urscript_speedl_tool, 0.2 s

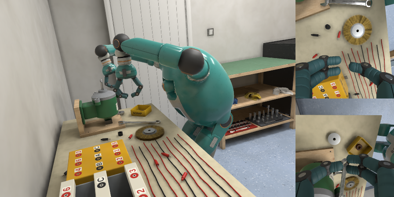R -226 300 1290, 27 96 -8, 92 -23 32, 5, tips 0 -11 128, 12 11 131, -12 10 132. L -111 263 903, 0 100 0, 100 0 -7, 14, tips 0 16 130, 12 -15 131, -12 -15 131. Base. Camera 1282, -3 29 96, 99 12 0

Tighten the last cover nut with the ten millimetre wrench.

speedl(in_tool([0.047, -0.001, -0.010, 0.00, 0.00, 0.00]), a=5) # right
rq_move(255) # right
set_thumb([0.000, -0.007, 0.005]) # right
set_index([0.000, 0.011, 0.007]) # right
set_middle([0.000, 0.006, 0.004]) # right
speedl(in_tool([0.000, 0.000, 0.000, 0.00, 0.00, 0.00]), a=5) # left
rq_move(227) # left
set_thumb([0.000, 0.000, 0.000]) # left
set_index([0.000, 0.000, 0.000]) # left
set_middle([0.000, 0.000, 0.000]) # left
set_base([0.000, 0.000, 0.00])
